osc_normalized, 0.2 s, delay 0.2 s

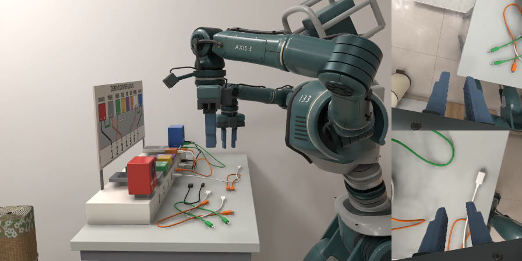R 339 -379 104, 3 -5 -100, -94 -35 -1, 27. L 364 330 242, 0 0 -100, 0 -100 0, 22. Base. Camera 311 1212 392, 10 -99 -14, -100 -9 -3

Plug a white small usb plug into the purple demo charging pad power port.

[-0.075, -0.072, 0.000, 0.018, 0.004, -0.123, 0.51, 0.000, 0.000, 0.000, 0.000, 0.000, 0.000, 0.61, 0.000, 0.000, 0.000]
